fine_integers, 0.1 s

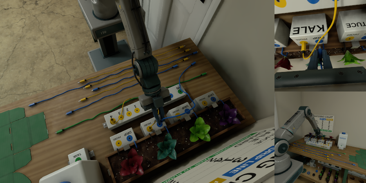R 797 -37 122, 71 -3 -70, 3 100 0, 11. Camera 891 -186 714, -37 18 -91, 43 90 0
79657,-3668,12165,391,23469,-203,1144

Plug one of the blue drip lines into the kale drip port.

79660,-3666,12030,379,23483,-203,0
